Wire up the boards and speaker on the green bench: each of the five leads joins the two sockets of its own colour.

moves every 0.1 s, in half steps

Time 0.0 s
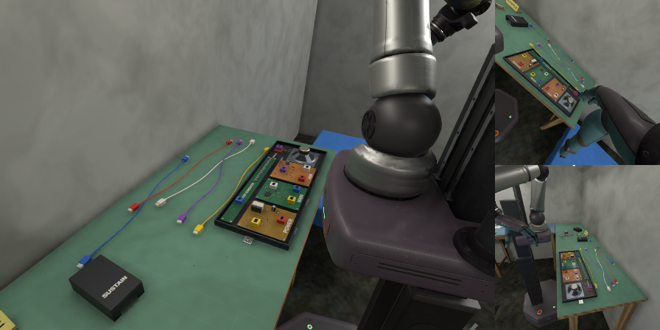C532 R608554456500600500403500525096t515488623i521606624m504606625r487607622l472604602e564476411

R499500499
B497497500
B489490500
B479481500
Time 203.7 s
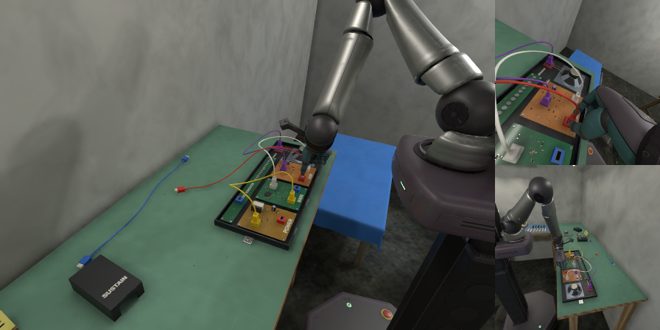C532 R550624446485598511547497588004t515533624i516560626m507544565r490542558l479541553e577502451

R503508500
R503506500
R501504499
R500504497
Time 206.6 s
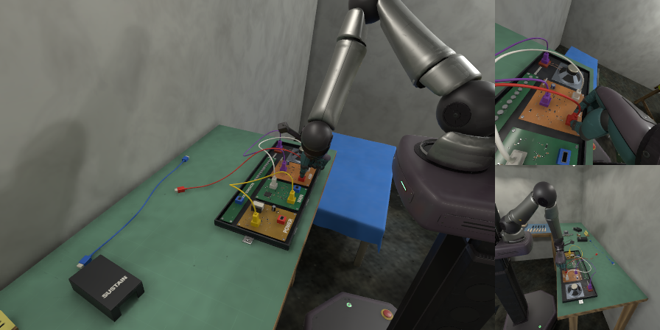C532 R550628446485598514554497584002t513535623i516559625m506546562r490543556l478541551e574505452

R500500500500500500500
hold
R499502501
R499498501
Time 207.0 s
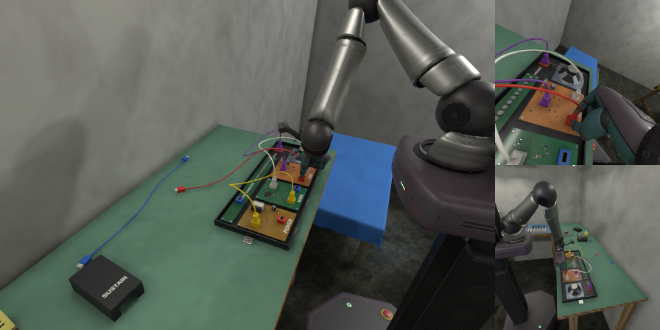C532 R550627446485598514554496584002t513535624i516559625m506546562r490543556l478541551e574505452

R499492501
R500492500
R500492500
hold
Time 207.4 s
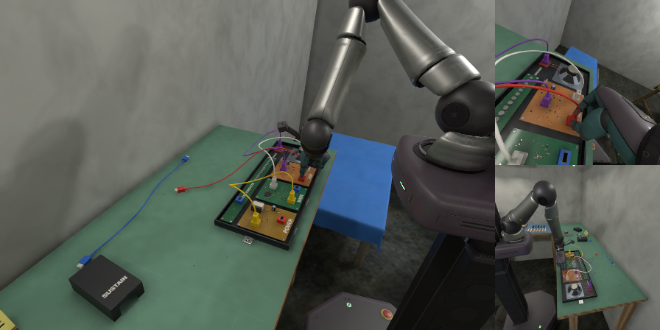C532 R549627446485598513554497584002t513535624i516559625m506546562r490543556l478541551e574504451

hold
R501498499
hold
hold
hold
R501498499
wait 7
Rt506528487i505472486
Rt502511496i502489496
R501496499t500499500i500501500
Rt500497500i499503500
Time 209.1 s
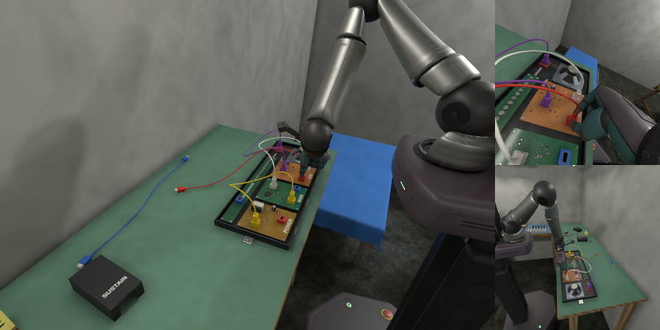C532 R549627446485598514554497584005t513533624i516561625m506546562r490543556l478541551e574505451

Rt500496500i499504500
R503496500t501491500i499508500m500500502r500500503l500499501
R503498500499500499500m500497505r500498506l501498505
Rt502496500i500503500m500498508r500499503l501499504
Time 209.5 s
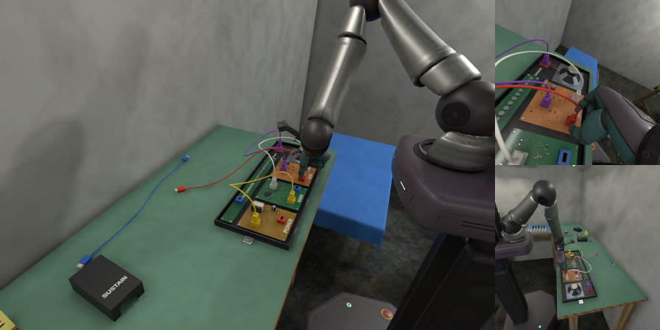C532 R549626446485598513554497584016t513525624i515569625m506544566r490542560l478540554e574504451

Rm500500506r500498505l501499506
Rm500500503
Rm500500502r500498503l500499504
R504496499t500500501m500500502r500500502l500500502
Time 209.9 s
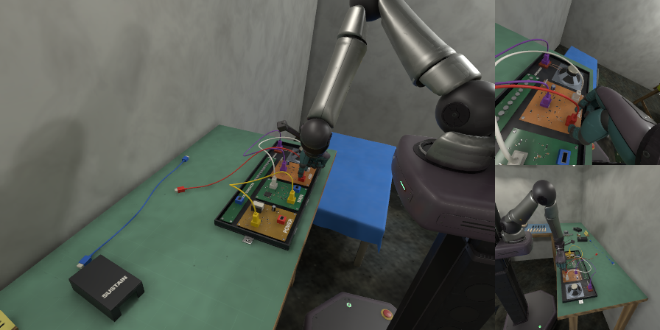C532 R549627446486598513554497584016t515525624i515569625m507543571r490540564l478539559e574504451

R507492496m500500502r500500502
R516478494m500500502
R522462488m500500502
R518440478
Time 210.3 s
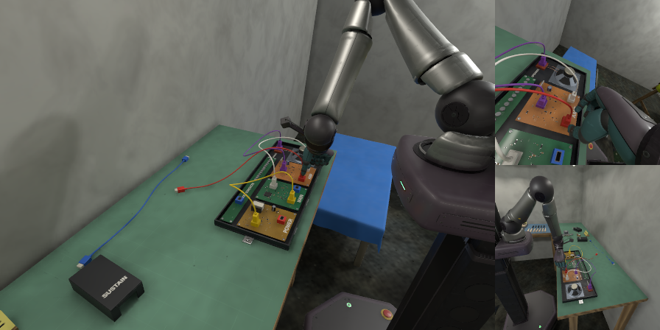C532 R552622445486598513554497584016t515525625i515569625m507543573r490540566l478539560e576501450

R508422468
R490404457e539422448
R477392448e542418439
R470382446e548418431
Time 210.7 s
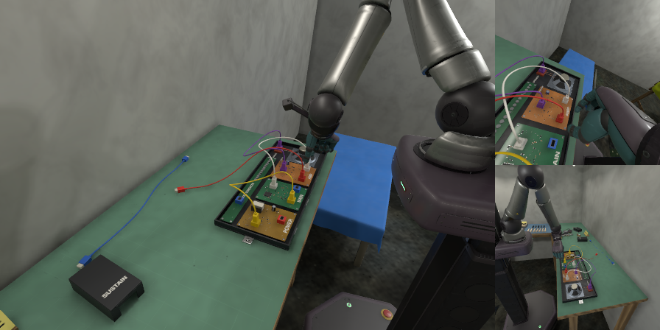C532 R550605438485598513554497584016t515525625i515569625m507543574r490540566l478539560e583488442

R471382448e552422427
R479400460e551438437
R486426473
R492456486
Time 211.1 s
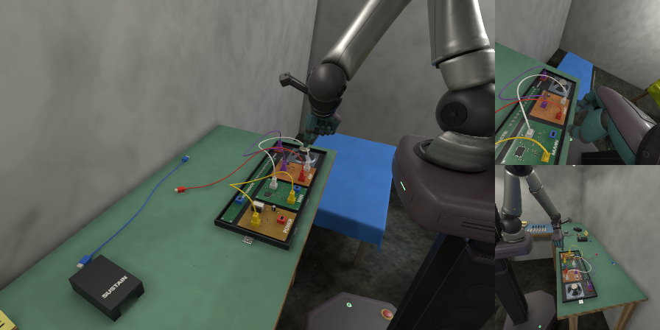C532 R546589431486598513554496584016t515525625i515569625m507543574r490540566l478539560e591476430

hold
hold
hold
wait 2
R491500505501494499500
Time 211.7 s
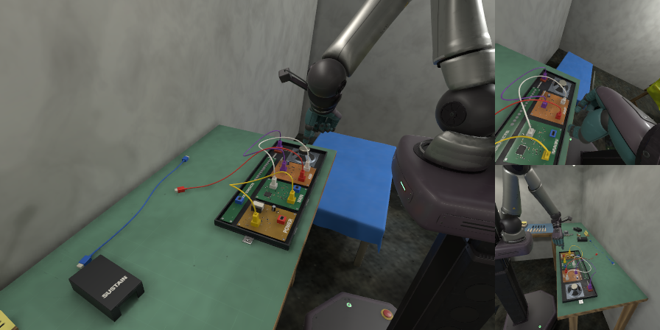C532 R545588431486598513554497584016t515525625i515569625m507543574r490540566l478539560e592475429

R477500510503486492500
R450502522506474483500
R428504531510462475500
R409504540513452469500
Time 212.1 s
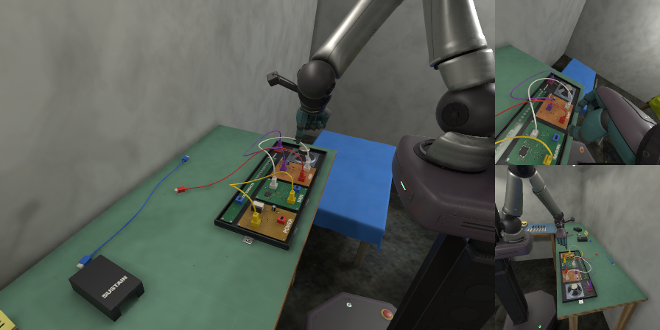C532 R538588434492599514542490590016t515525625i515569625m507543574r490540566l478539560e587478431

R399504544513446467500
R396504544513444464500e434546520
R395504542513444464500e437546517
R396506544514442465500
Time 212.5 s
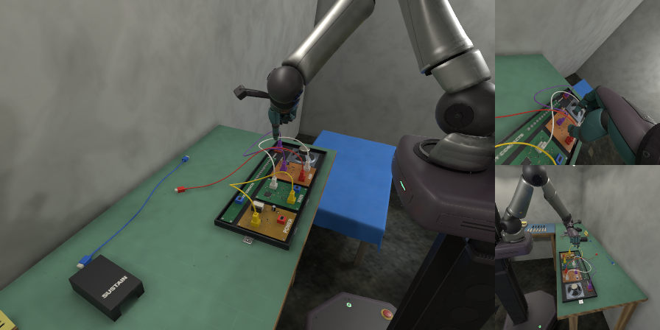C532 R521589442508597521507478597016t515525625i515569625m507543574r490540566l478539560e575486435

R395506542514442465500
R395508545514442465500
R393510544514442465500
R392520545514444465500
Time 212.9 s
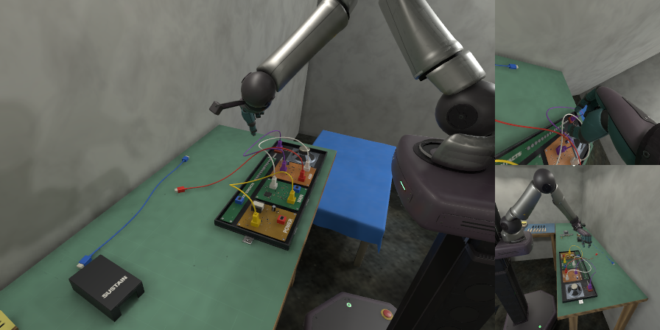C532 R503590450519592533469474591016t515525625i515569625m507543574r490540566l478539560e566493436

R391532547514444465500e447558508
R385546549513444467500
R379556552513444467500
R378562553513442467500
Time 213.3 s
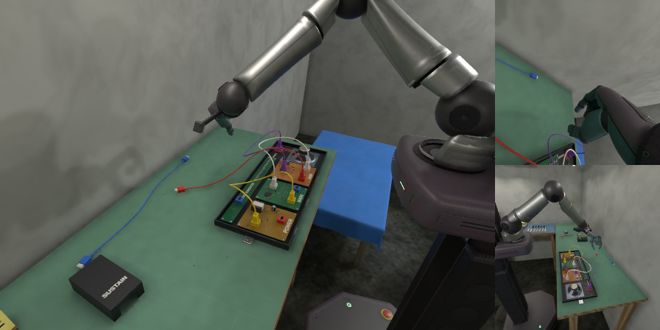C532 R483597459525584547436478574016t515525625i515569625m507543574r490540566l478539560e556504436

R376564552514442465500
R376566552514442465500
R379566552513442467500
R392570548511448471500e453604497
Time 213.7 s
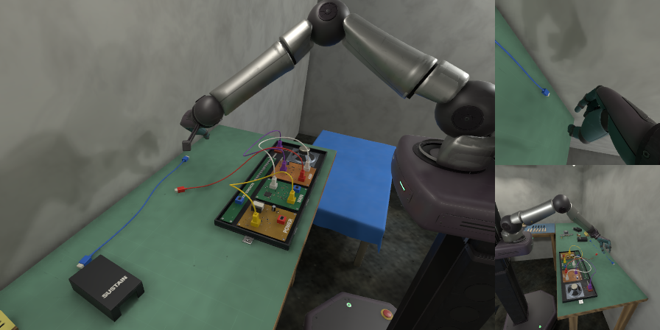C532 R464607468525576561414488550016t515525625i515569625m507543574r490540566l478539560e546519435

R409574540510456475500
R438580527506468483500
R465582516
R487568507501490499500
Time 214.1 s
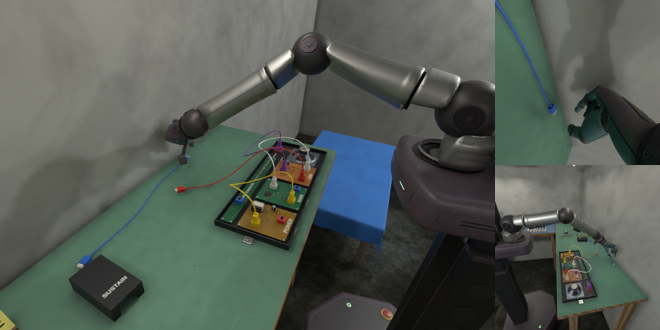C532 R448622475520569570404501527016t515525625i515569625m507543574r490540566l478539560e540535434

R497550503
R500526500
hold
R501502499
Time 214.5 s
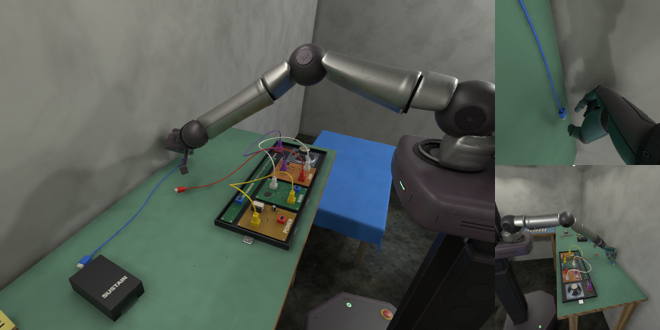C532 R447628475519568571403500525016t515525625i515569625m507543574r490540566l478539560e539540433

hold
hold
R503486500
R503468500
R503438500
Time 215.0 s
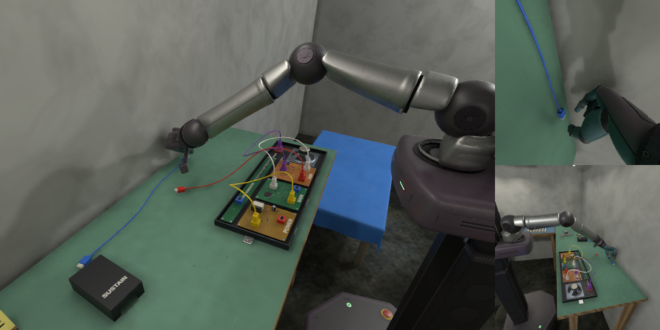C532 R447628475518568571403500525016t515525625i515569625m507543574r490540566l478539560e539539433

R503412500
R503388500
R503378500
R501378499
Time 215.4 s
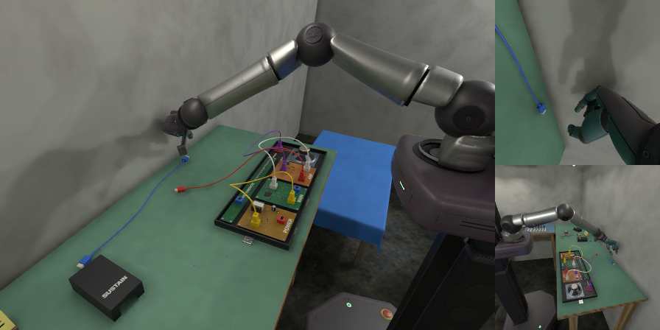C532 R448610475518568571403500525016t515525625i515569625m507543574r490540566l478539560e542527434

R501386499e522444504
R503410500
R503438500
R503468500
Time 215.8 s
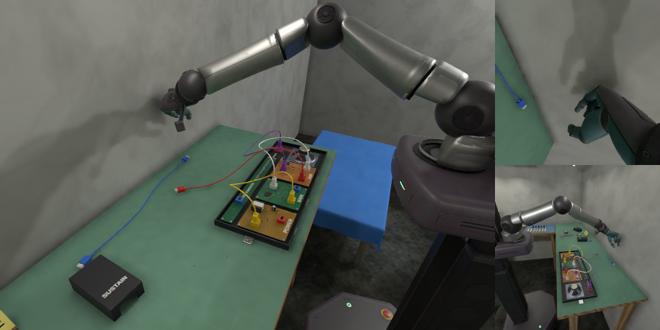C532 R448594475518569570403500525016t515525625i515569625m507543574r490540566l478539560e546518435

hold
hold
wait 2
R503498500
R503496503501502501500
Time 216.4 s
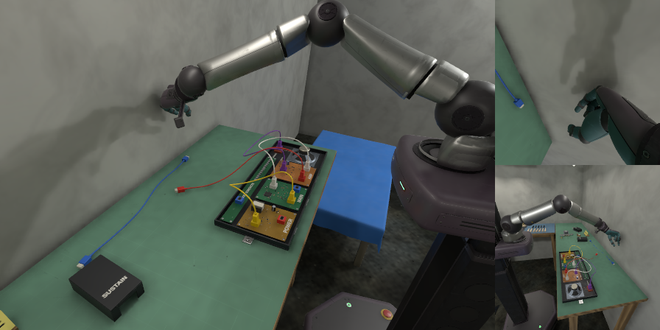C532 R447592475518568570403500525016t515525625i515569625m507543574r490540566l478539560e546517435

R502496509503504506500
R502494514505504509500
R503494519505506512500
R503492524508506514500
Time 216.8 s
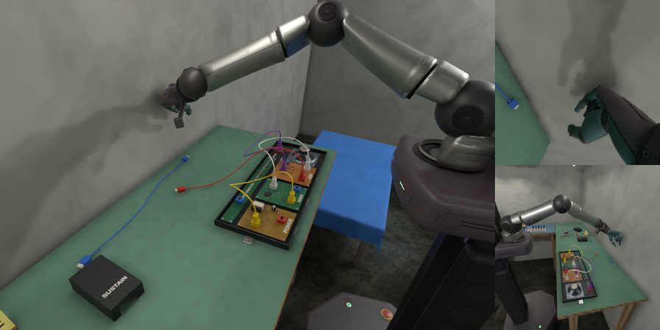C532 R448591477517568572404496528016t515525625i515569625m507543574r490540566l478539560e546517435

R503490527509508519500
R503488533509508522500
R501486534510508526500
R503484538512506527500
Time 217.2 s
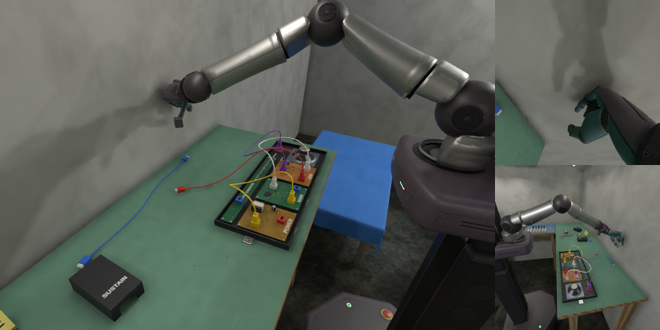C532 R447589483512565575407480532016t515525625i515569625m507543574r490540566l478539560e547517435

R501484537513504532500
R501482537511502533500e500498500
R499480537511500536500e500498497
R499478534510496537500e500498500
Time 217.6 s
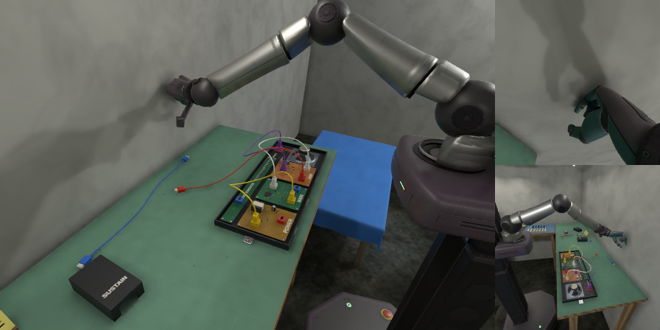C532 R447586490500561579414460531014t515525625i516565625m507543574r490540566l478539560e547516435

R496478534508492539500i499502500e500498500
R494480532507490540500i499505501e501500501
R493482528503486538500i498509502e501500501
R493484522500482538500i498513502e501500501
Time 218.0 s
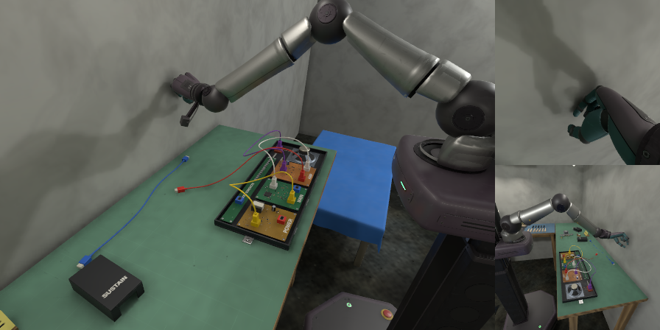C532 R445584494480556580423440523009t515525625i517556623m507543574r490540566l478539560e548516436

R494486520497478535500i497517503e501498501
R492490515493474534500i497521503e501498501
R488490505492470529500i497525504e499498499
R482490492490464525500i496529504e497498494
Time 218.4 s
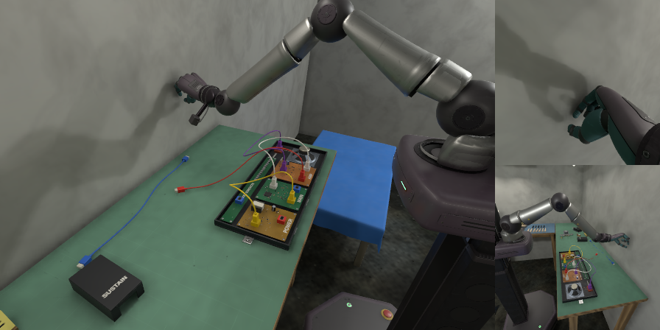C532 R445583495460553574432428515007t515525625i517553621m507543574r490540566l478539560e549515436

R470488473492456518500i496533505e492496486
R457486450495448510500i496537505e485496478
R445488429497442500500i495540504e480494470
R439494417500440492500i495544504e474498464
